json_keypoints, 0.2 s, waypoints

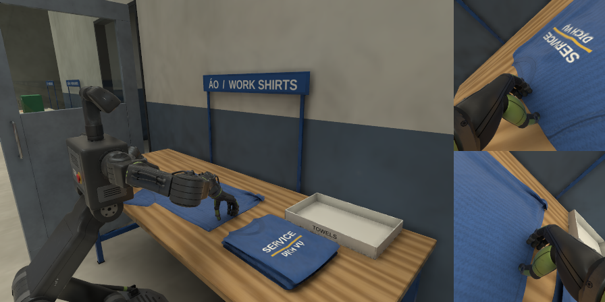R 425 -311 22, 1 -1 -100, 100 9 1, 49, tips 15 15 124, 21 79 126, 4 78 126, -12 79 122, -28 80 109. L 373 291 23, 1 0 -100, -100 -9 -1, 48, tips 15 -15 124, 21 -79 126, 4 -78 125, -13 -79 121, -27 -80 110. Base. Camera -262 -1179 619, 61 75 -26, 77 -64 -3
{"right": {"points": [423.7, -309.9, 142.2, 390.5, -313.5, 22.0, 458.8, -307.7, 22.5], "thumb": [15.2, 14.8, 124.4], "index": [21.2, 78.5, 125.6], "middle": [3.7, 78.3, 125.6], "ring": [-12.5, 78.8, 121.7], "little": [-27.8, 80.5, 109.3]}, "left": {"points": [372.2, 291.6, 142.7, 339.5, 288.0, 22.4, 407.4, 294.2, 23.1], "thumb": [15.2, -15.3, 124.2], "index": [21.0, -78.6, 125.5], "middle": [4.0, -78.5, 125.4], "ring": [-12.5, -78.7, 121.5], "little": [-27.3, -80.4, 109.6]}, "base": [0.0, 0.0, 0.000]}

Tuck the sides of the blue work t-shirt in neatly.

{"right": {"points": [424.5, -310.0, 137.4, 391.1, -313.7, 17.2, 459.6, -307.9, 17.7], "thumb": [15.2, 14.3, 124.5], "index": [21.2, 78.7, 125.5], "middle": [3.7, 78.2, 125.2], "ring": [-12.9, 78.5, 121.6], "little": [-27.5, 80.2, 109.5]}, "left": {"points": [373.3, 292.3, 137.8, 340.4, 288.7, 17.5, 408.1, 294.9, 18.0], "thumb": [15.1, -14.6, 124.2], "index": [21.0, -79.1, 124.8], "middle": [4.1, -78.1, 124.8], "ring": [-12.6, -78.1, 121.9], "little": [-27.2, -80.4, 109.5]}}
